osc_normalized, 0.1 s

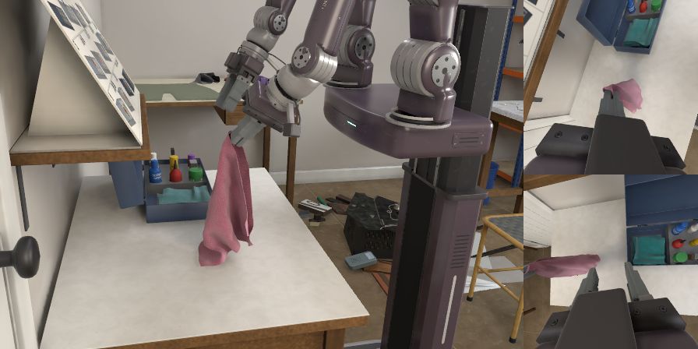R 413 -76 310, 51 17 -85, 14 -98 -11, 50. L 421 133 290, 51 -46 -73, -85 -15 -50, 2. Base. Camera 612 1099 574, -23 -91 -35, -97 23 3

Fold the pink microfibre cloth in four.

[-0.002, -0.016, -0.032, -0.052, -0.044, 0.073, -0.05, 0.006, 0.002, 0.023, 0.059, -0.069, 0.028, 1.00, 0.000, 0.000, 0.000]
